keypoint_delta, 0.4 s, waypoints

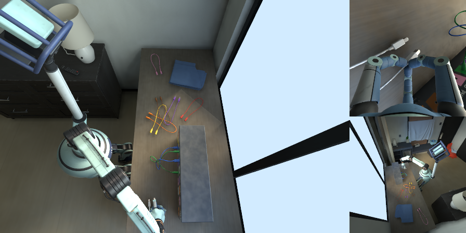R -60 1177 -22, -13 82 56, 76 -28 59, 5, tips 0 -11 132, 9 5 129, -9 6 132. Base. Camera 1208, 4 89 45, 100 -5 0

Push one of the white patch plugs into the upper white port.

R500497500504499503496502497t500507496i496498498m509494494 B500500500
